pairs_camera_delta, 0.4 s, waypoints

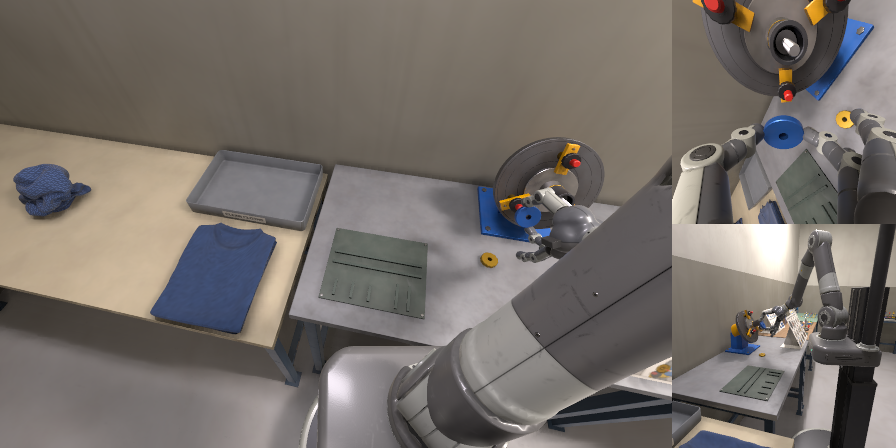R 471 -15 738, -7 -27 96, 26 92 28, 49, tips 0 -38 176, 30 95 176, 0 34 178, -30 95 176. Base. Head 0 54. Camera 1695, 0 -59 -81

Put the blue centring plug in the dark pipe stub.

position x=+89 y=+1 z=-37 rotation rx=+9.9 ry=-1.0 rz=+5.6 grip=-15 thumb thumb_x=+0 thumb_y=+12 thumb_z=-3 index index_x=+0 index_y=+0 index_z=+0 middle middle_x=+0 middle_y=-18 middle_z=-5 ring ring_x=+0 ring_y=+0 ring_z=+0 | base forward=+0 left=+0 turn_left=+0.0
